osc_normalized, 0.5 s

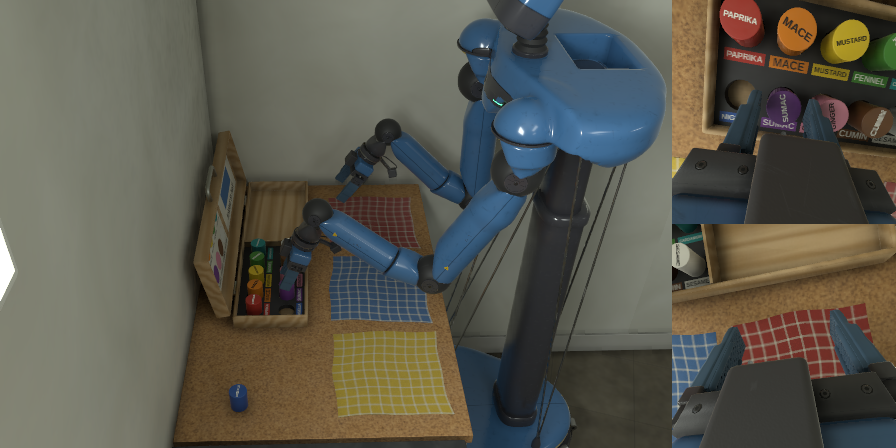R 436 -251 959, 57 0 -82, 0 -100 0, 94. L 592 84 903, 38 0 -93, -1 -100 0, 47. Base. Camera 513 1513 2154, -3 -80 -60, -100 3 1

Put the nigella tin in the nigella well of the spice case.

[0.000, 0.000, 0.000, 0.000, 0.000, 0.000, -1.00, 0.142, 0.490, 0.060, 0.000, 0.000, 0.000, -0.11, 0.000, 0.000, 0.000]
